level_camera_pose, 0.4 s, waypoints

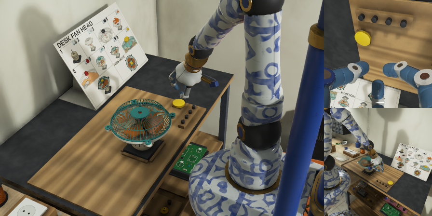R 38 801 1140, -22 89 41, -82 6 -58, 21, tips 0 -22 146, 14 8 145, -14 8 145. Base. Camera 960, -2 61 79, 100 4 0
R509700535478589541418506442021t500500500i500500500m500500500 B500500500

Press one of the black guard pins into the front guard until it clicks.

R514709542486595529426510433011t500505499i498499499m502499499
